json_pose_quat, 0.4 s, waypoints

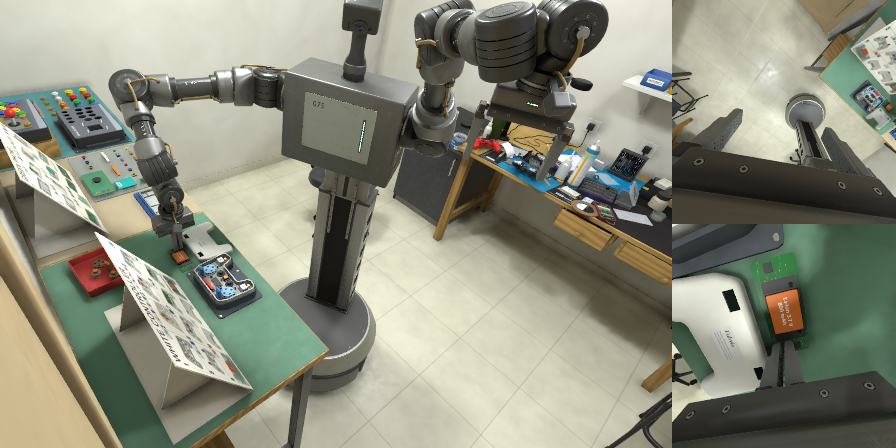R 426 -375 20, 0 0 -100, 89 -45 0, 4. L 481 411 617, 0 0 -100, 0 -100 0, 110. Camera 1126 328 914, -74 -21 -63, -37 92 12
{"right": {"position": [0.426, -0.375, 0.020], "rotation": [0.000, -0.852, -0.523, 0.000], "gripper": 0.004}, "left": {"position": [0.481, 0.411, 0.617], "rotation": [0.000, -1.000, 0.000, 0.000], "gripper": 0.110}}

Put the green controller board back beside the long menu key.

{"right": {"position": [0.426, -0.374, 0.032], "rotation": [-0.001, -0.851, -0.525, -0.001], "gripper": 0.000}, "left": {"position": [0.481, 0.412, 0.617]}}
